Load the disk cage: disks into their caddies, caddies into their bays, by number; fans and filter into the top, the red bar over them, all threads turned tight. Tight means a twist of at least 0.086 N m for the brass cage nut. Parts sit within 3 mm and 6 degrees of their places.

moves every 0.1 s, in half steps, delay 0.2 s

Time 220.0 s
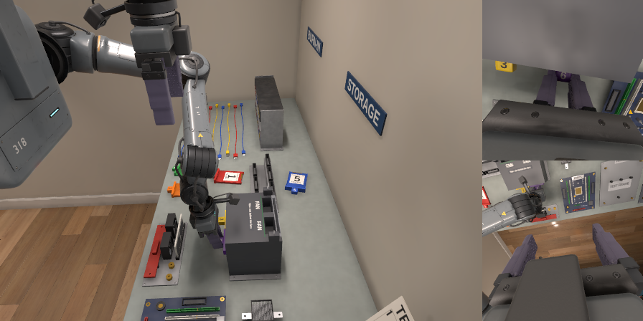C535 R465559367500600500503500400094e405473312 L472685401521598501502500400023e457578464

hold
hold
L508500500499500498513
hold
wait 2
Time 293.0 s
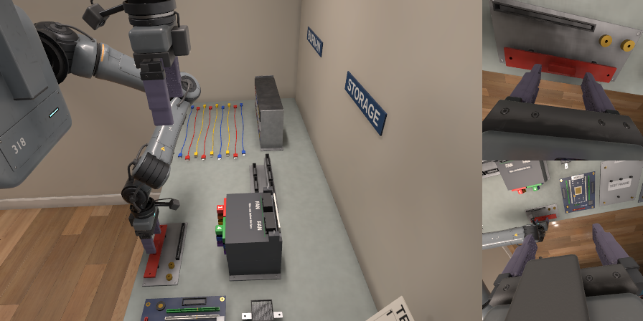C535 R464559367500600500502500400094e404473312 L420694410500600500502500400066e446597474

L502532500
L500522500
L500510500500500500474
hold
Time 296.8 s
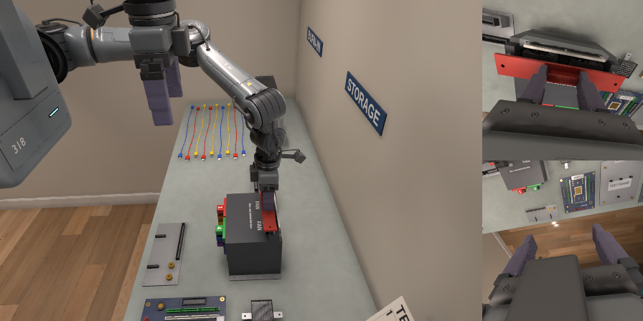C535 R464559367500600500502500400094e404473311 L510657412500600500502500400049e461558459

L500522500
L500514500
L500504500
hold
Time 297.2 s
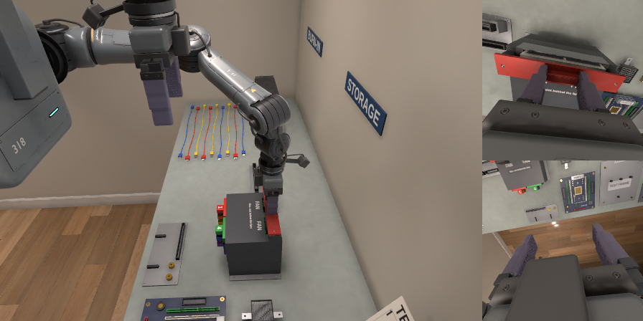C535 R464559367500600500502500400094e404473312 L511661412500600500502500400049e461561457

hold
L500500500
L500500500500500500513
hold
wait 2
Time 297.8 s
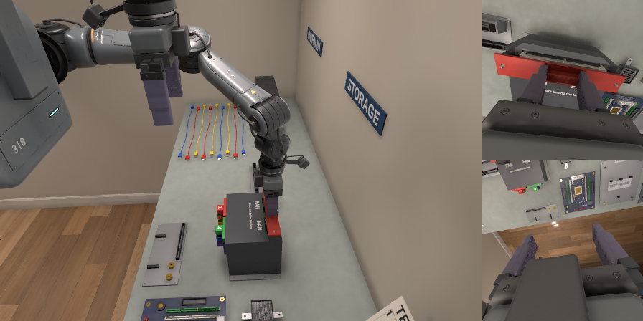C535 R464559367500600500502500400094e404473311 L511661412500600500502500400049e461561457

hold
hold
L500496500
L500482500
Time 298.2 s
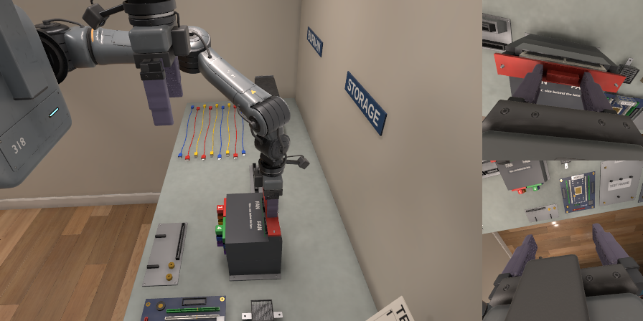C535 R464559367500600500502500400094e404473311 L511661412500600500502500400062e461561457

L500468500500500500468
L496468499500498500500
L488478499500496500500
L463492493500486500500
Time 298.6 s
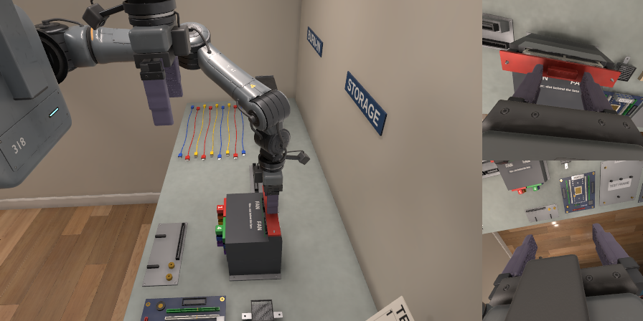C535 R464559367500600500502500400094e404473311 L510656412500600500503500400062e461557459

L434504484500474500500
L403514476500464500500
L383518472500456500500
L375520472500452500500e491520529
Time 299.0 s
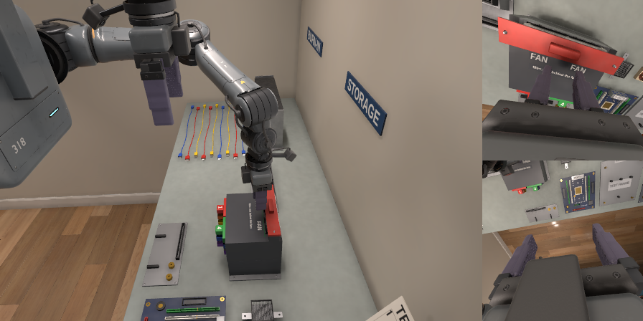C535 R464559367500600500502500400094e404473311 L497656409501600500521500402030e460559466

L374520469500450502500e498504508
L375530472500446502500e499520498
L378542470500440502500e499534485
L385558472500432502500e500542475
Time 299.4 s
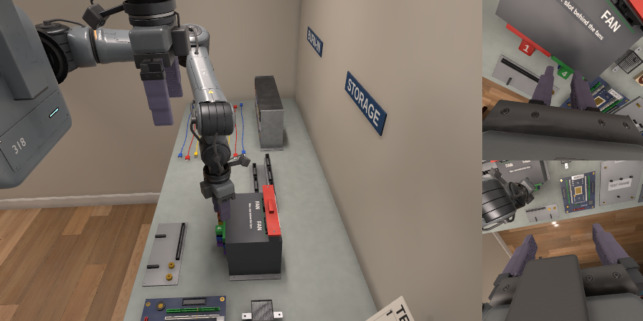C535 R464559367500600500502500400094e404474311 L469661403501600500555500417030e459563469

L399574475500426500500e495562470
L410586480500422500500e486584474
L422592483500424502500e479590478
L440584485500434500500e476580482
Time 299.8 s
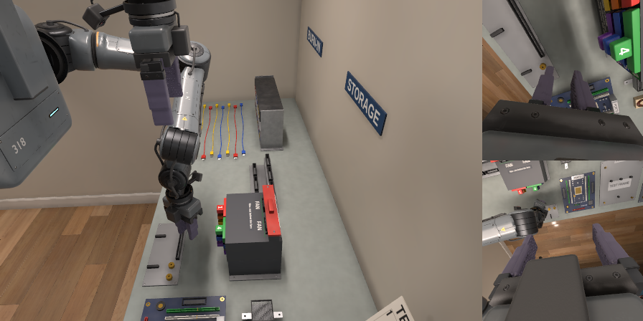C535 R464559367500600500502500400094e404473312 L446677398500600500591500458030e458577463

L451570488500446500500
L467556492500462500500e472558497
L480544497500478500500
L492526498498490500500
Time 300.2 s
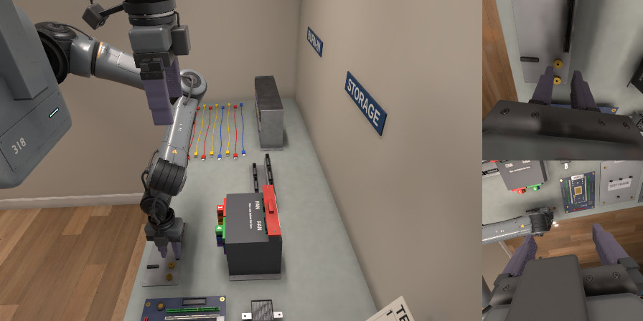C535 R464559367500600500502500400094e404473312 L435693395500600500600500498030e452593460

L500512500
L502502500500500500500
hold
hold
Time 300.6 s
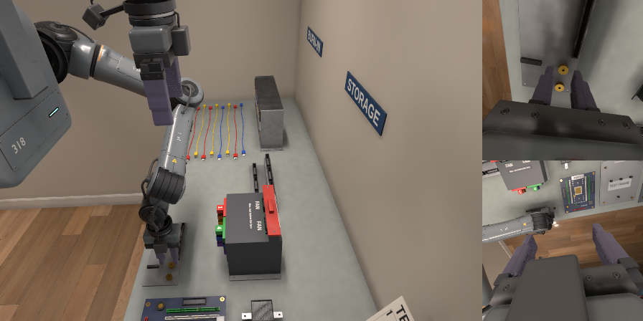C535 R464559367500600500502500400094e405473311 L434697395500600500600500502030e450595460

hold
L502512500
L502526500
L500532502
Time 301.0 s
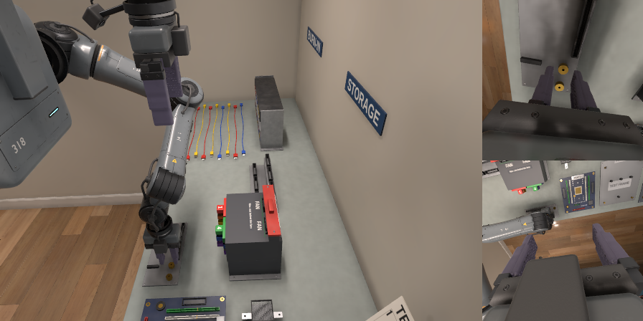C535 R464559367500600500502500400094e405473311 L435697395500600500600500502030e450596460

L500532502
L500522500
L500510500500500500470
hold
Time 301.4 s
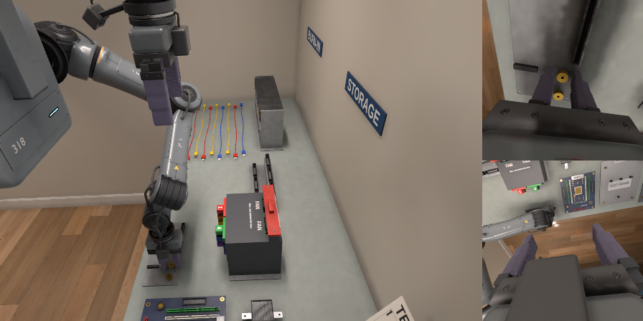C535 R464559367500600500502500400094e404473311 L435704395500600500600500502030e448599460

hold
hold
hold
hold
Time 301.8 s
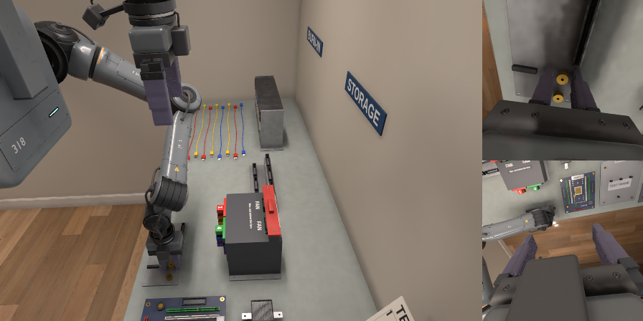C535 R464559367500600500502500400094e405473311 L435704395500600500600500502019e448599460

R500502500500500500460 L500496500
R498514501500504500460e514508491 L500482500
R493532504500512500460e536518480 L503466503500498500500
R486562509500522500500e565532470 L517454516500488500500
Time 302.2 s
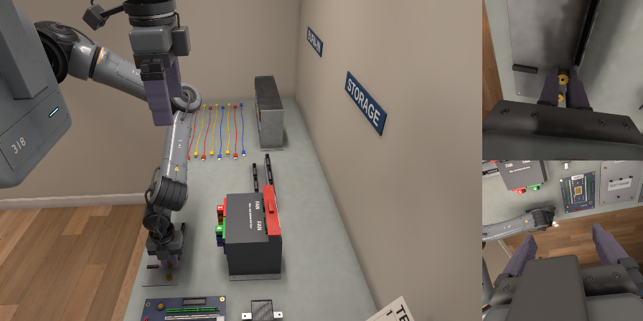C535 R464561367500600500501500400094e406474311 L434702395500600500600500502017e448598460

R478590513500530500460e586546469 L531444532500476500500
R476608515500536500465e586550484 L548432549500462500500
R475616517500540500500e575544504 L560420560500452500500
R473620518500540500500e571542519 L564414567502448500500e508432570
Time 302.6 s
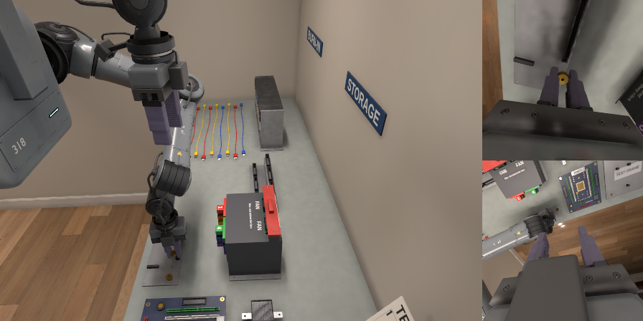C535 R460579369500600500480500402037e422483305 L441690402500600500598500520017e450592469

R473620516500540500500e571546530 L566414567502448500500e510416562
R473620516500542500500e570552535 L571418565500446500500e507404555
R473620516500542498500e570558544 L578424562500446502500e500414551
R471618516502540499500e566566549 L587432556500446502500e494430540
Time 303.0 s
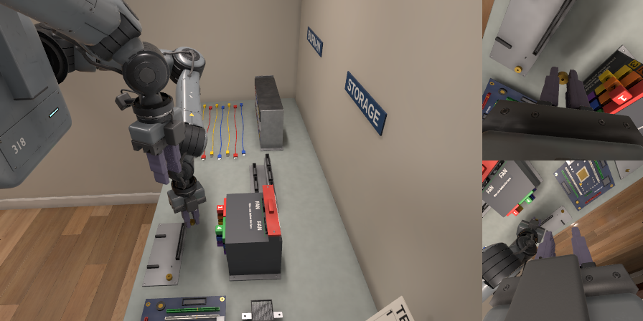C535 R454606373500600499450499413030e438493312 L456671416501600500582500557017e452574483

R473618516502540500500e565574553 L599442551500444500500e498436524
R473620516500540500500e560584558 L608456545500444500500e502454507
R473620518500540500500e554592558 L616466538500446500500e506476493
R473618516500542500500e546598554 L618474533500448500500e511490478
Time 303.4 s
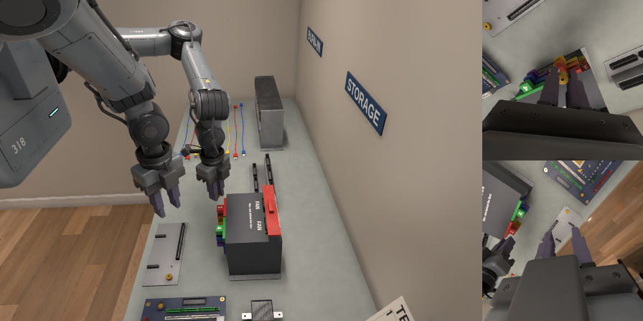C535 R448632377500600500426500432030e452510324 L477658427500600500551500586017e451560489

R474618514500542498500e542608547 L615480528500450498500e519484463
R473618516500540498500e539632526 L602486523500456498500e520478453
R471620516502540500500e532654504 L584494518500464498500
R471620516500540500500e517650506 L556510514500476498500
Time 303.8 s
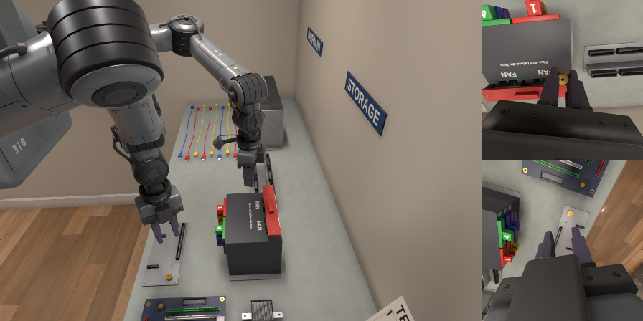C535 R442658381500600500409500458030e462535334 L502654433499600499516501599017e455557482

R473618516500540500500e502646500 L531524508500486500500
R475606517500536498500e492634492 L513520505
R481592510500530498500e482618488 L504510501
R486572509500520500500e481590485
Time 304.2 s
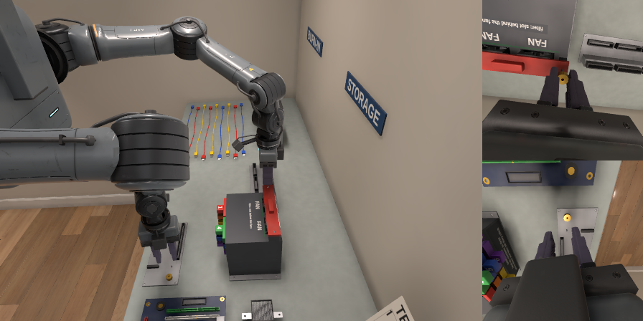C535 R437684384500600500401500487030e463567333 L510657436500600499503501600017e457559477

R491554502500512500500e481568483
R498530501e488538489
R500512500
L500500500
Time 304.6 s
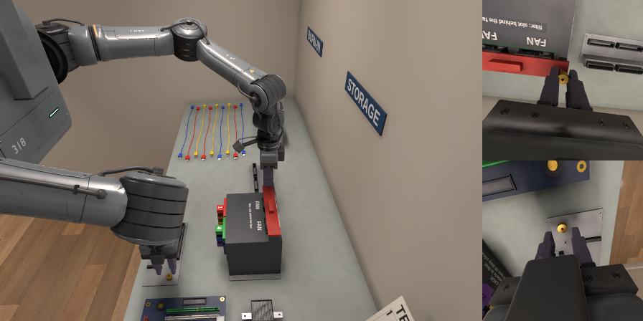C535 R434696385500600500400500498030e460582331 L510657436500600499504501600017e457559477

hold
hold
R502512500
R502524500
R500532502e489530493
